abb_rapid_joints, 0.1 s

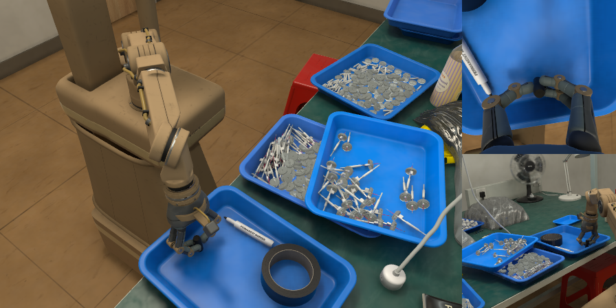R joints 38 61 41 -16 77 44, 450 -275 20, 23 -6 -97, -26 -97 0, 8, tips 0 -13 108, 10 7 109, -10 10 109. Torso joints 280. Camera 719 -547 642, -41 57 -71, 81 58 0
MoveAbsJ [37.8,60.8,41.4,-15.8,76.9,43.8], vmax, fine, tool0;
g_MoveTo 7.9;
Set_thumb [0.0,-13.4,108.1];
Set_index [9.7,7.3,109.5];
Set_middle [-9.7,10.5,109.5];
Set_torso [279.9];

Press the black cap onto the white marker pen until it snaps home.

MoveAbsJ [38.8,53.4,57.6,-6.0,60.1,45.0], vmax, fine, tool0;
g_MoveTo 0.0;
Set_thumb [0.0,-10.6,106.9];
Set_index [9.7,6.8,108.8];
Set_middle [-9.7,7.7,108.8];
